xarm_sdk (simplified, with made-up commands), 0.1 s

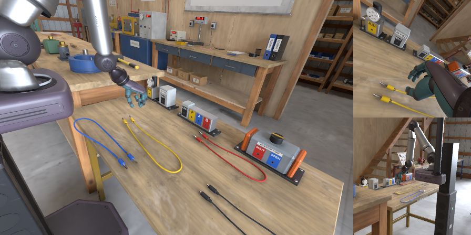R 416 40 112, 2 6 -100, 97 -23 1, 21, tips 15 29 124, 24 64 125, 6 65 125, -10 40 66, -22 39 59. Base. Camera 53 -588 460, 62 61 -49, 73 -68 9
arm.set_servo_cartesian([416.4, 39.9, 112.0, 179.5, -3.9, 76.8])
arm.set_gripper_position(183)
arm.move_thumb(15.3, 28.9, 124.4)
arm.move_index(23.6, 64.2, 125.4)
arm.move_middle(5.9, 64.8, 125.4)
arm.move_ring(-10.2, 40.4, 65.8)
arm.move_little(-21.7, 38.6, 59.5)
base.move(0.0, 0.0, 0.0)

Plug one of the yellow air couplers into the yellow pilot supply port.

arm.set_servo_cartesian([414.0, 56.3, 74.3, 179.6, -3.8, 80.1])
arm.set_gripper_position(193)
arm.move_thumb(15.0, 28.2, 124.5)
arm.move_index(23.6, 64.7, 125.6)
arm.move_middle(5.9, 65.3, 125.5)
arm.move_ring(-10.2, 40.5, 65.8)
arm.move_little(-21.4, 38.6, 59.3)
base.move(0.0, -0.1, 0.0)
